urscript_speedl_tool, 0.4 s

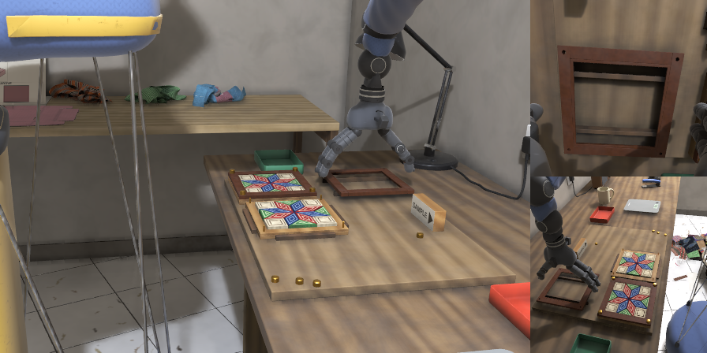R 257 438 1432, -1 100 -1, -98 -1 -19, 152, tips 0 -114 161, 15 112 164, -15 112 163. Camera 497, 1 30 95, 100 -3 0

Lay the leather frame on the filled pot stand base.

speedl(in_tool([0.000, -0.001, 0.046, 0.00, 0.00, 0.00]), a=5)
rq_move(0)
set_thumb([0.000, 0.019, 0.013])
set_index([0.000, -0.015, 0.009])
set_middle([0.000, -0.018, 0.012])
